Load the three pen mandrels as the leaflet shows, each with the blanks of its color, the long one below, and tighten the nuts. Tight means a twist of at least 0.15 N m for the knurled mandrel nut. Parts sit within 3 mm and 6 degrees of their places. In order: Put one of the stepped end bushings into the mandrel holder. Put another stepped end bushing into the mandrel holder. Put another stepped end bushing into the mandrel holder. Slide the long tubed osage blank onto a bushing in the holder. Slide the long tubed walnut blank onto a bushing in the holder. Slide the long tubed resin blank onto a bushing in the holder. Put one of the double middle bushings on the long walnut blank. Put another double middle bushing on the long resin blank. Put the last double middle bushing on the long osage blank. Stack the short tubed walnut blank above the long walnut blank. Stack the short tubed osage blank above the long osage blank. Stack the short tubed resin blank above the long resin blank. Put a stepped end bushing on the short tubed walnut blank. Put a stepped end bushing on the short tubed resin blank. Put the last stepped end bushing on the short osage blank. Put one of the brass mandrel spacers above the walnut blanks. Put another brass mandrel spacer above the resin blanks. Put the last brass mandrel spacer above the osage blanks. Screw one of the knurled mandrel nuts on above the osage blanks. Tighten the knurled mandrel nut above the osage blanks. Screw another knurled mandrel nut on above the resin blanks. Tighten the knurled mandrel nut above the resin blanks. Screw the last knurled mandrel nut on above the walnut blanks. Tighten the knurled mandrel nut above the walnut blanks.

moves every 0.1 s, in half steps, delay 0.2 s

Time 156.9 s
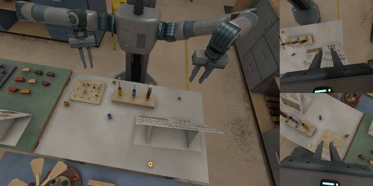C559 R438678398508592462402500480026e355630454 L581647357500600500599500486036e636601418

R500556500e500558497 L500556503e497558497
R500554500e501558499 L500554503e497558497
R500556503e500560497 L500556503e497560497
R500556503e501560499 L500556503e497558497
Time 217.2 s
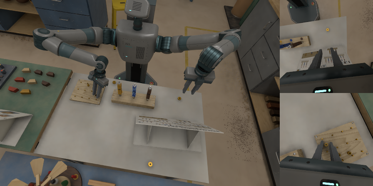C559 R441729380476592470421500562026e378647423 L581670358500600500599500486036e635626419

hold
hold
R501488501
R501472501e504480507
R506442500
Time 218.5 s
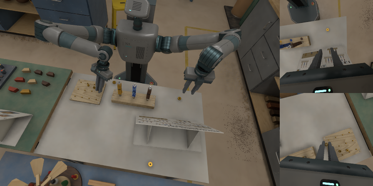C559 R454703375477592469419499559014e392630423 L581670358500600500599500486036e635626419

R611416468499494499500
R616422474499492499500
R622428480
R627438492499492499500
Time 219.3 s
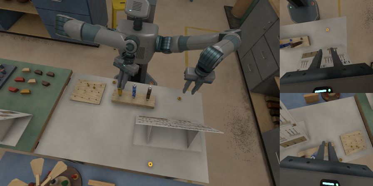C559 R495679368479592467415500553014e427617414 L581670358500600500599500486036e635626419

R635488538
R635490541499494499500
R629492540499494499500
R609494529499494499500
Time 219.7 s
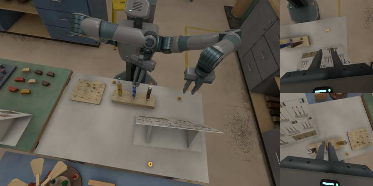C559 R517676373480592467413499550014e447614414 L581670358500600500599500486036e635625419

R575500509
R541502495
hold
hold
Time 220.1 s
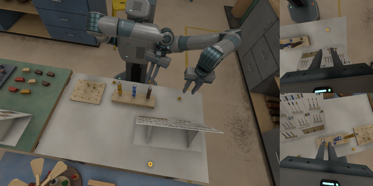C559 R532676376481592466412499548014e461614415 L582670358500600500599500486036e635625419

hold
hold
hold
hold
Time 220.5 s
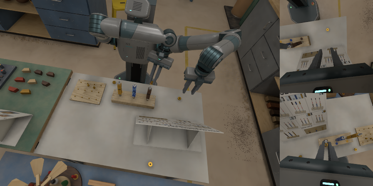C559 R532676375481592466412500548014e461614415 L581670358500600500599500486036e635625419

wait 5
R493498493
R490500485
R487504479
R487506482
R491508490
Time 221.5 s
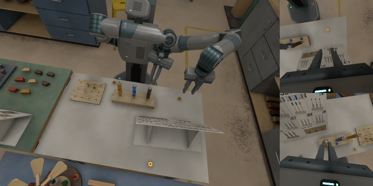C559 R532677373481592466412500548014e461615414 L581670358500600500599500486036e635625419

R496508496
R497508500
R499508501
R499510501
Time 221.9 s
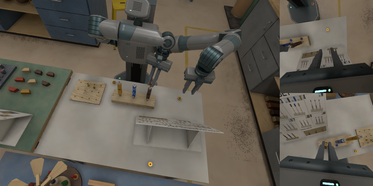C559 R531678372481592466412500548014e460616413 L581670358500600500599500486036e635625419

R499512501
R497518503
R498524504
R498524504
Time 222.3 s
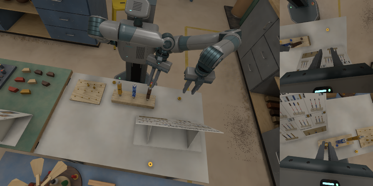C559 R531680372481592466412500548014e460616413 L581670358500600500599500486036e635625419

R498520504
R500512503
hold
hold
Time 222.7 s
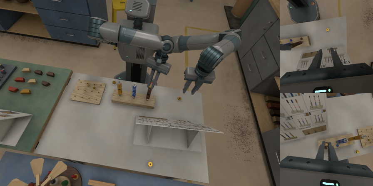C559 R531684372481592466412500548014e460618411 L581670357500600500599500486036e635625419

hold
R498500504500498500514
R498500504500498500511
hold
hold
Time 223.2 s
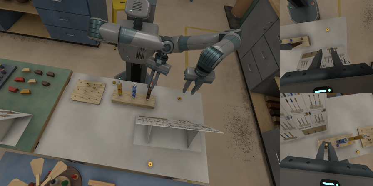C559 R531684372481592466412500547027e460618411 L581670358500600500599500486036e635625419

R505492514
R516484536
R515482559500496500500
R497486572500486500500
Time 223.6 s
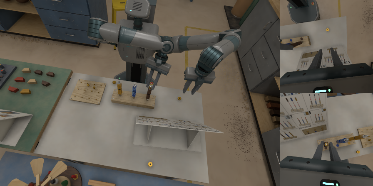C559 R531684373482592466412500547025e460617412 L581670357500600500599500486036e635625419

R462500571500472500500
R427516562500460500500
R402530552501452499500
R390536544501448499500
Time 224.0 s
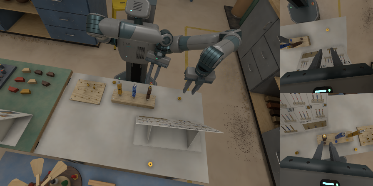C559 R527684385487592463406500533025e453614414 L581670358500600500599500486036e635625419

R387540544501448499500
R387540544501448501500
R387540544501448501500
R386540540501448501500
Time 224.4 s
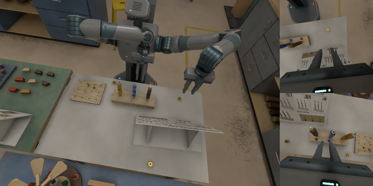C559 R511689390497592461400501508025e429618413 L581670357500600500599500486036e635626419

R385540536501448501500
R384540528501448501500e337582530
R382538524500448500500e337592543
R383538518501448499500e336602557
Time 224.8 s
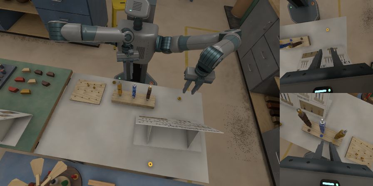C559 R491697396510592462403500476025e403629415 L581670357500600500599500486036e635626419

R382540514501448501500
R382540508501448501500
R381540504501448501500
R380540500500448500500
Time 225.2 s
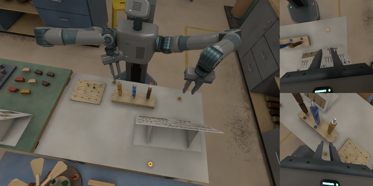C559 R472703398520592467414500449025e378645425 L581670358500600500599500486036e635626419

R378540498500448500500e386612612
R377540497500448500500e404600617
R380540497499448501500
R383542497499450501500
